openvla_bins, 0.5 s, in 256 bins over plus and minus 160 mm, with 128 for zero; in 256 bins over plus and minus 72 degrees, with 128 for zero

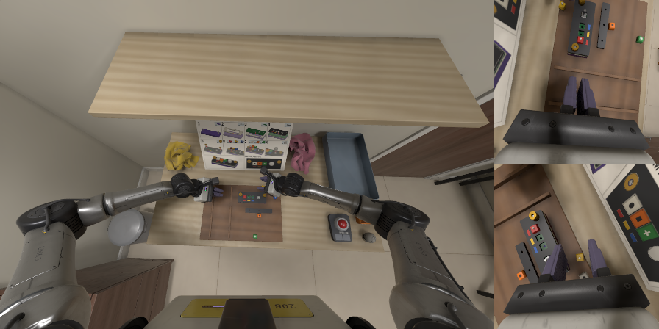R 74 95 787, -62 8 78, 32 -88 34, 38. L -128 129 737, 67 29 68, -3 93 -37, 7. Base. Head 0 69. Camera 832, 0 -36 -93

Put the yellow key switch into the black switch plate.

128 132 140 128 128 128 91 128 128 128 128 128 128 23 128 128 128 128 128
